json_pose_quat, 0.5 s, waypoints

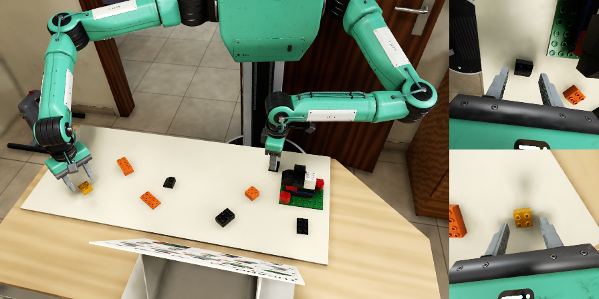R 553 -588 57, 1 1 -100, 73 -68 0, 52. L 471 9 55, 1 0 -100, 97 -26 1, 52. Base. Camera 1188 -89 877, -68 -5 -73, -3 100 -5
{"right": {"position": [0.553, -0.588, 0.057], "rotation": [0.000, -0.917, -0.398, -0.006], "gripper": 0.052}, "left": {"position": [0.471, 0.009, 0.055], "rotation": [0.002, 0.793, 0.609, 0.006], "gripper": 0.052}, "base": [0.000, 0.000, 0.000]}

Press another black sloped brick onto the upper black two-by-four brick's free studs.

{"right": {"position": [0.553, -0.586, 0.055]}, "left": {"position": [0.470, 0.011, 0.052]}}
